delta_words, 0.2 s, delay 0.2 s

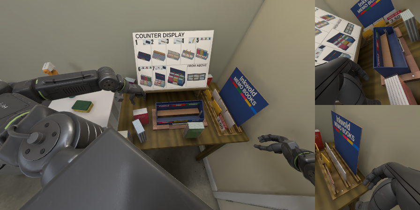R 414 448 146, -34 87 35, 80 7 59, 32, tips 13 18 104, 20 62 105, 5 62 105, -8 34 56, -18 33 50. L -98 448 365, 2 100 -3, -85 0 -52, 28, tips 12 -11 105, 13 -67 105, 5 -36 62, -9 -34 55, -18 -32 50. Base. Head 36 53. Camera 597, 0 80 60, 100 0 0

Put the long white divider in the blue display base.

R left 10 down 3 away 61 tipnear 7 cw 10 tipright 6 open 1t500499500i500500500m500500500r500501500l500500500 L left 80 up 23 away 9 tipaway 1 ccw 2 tipleft 1 close 1t500500500i500500500m500500500r500501499l500500500 B500500500
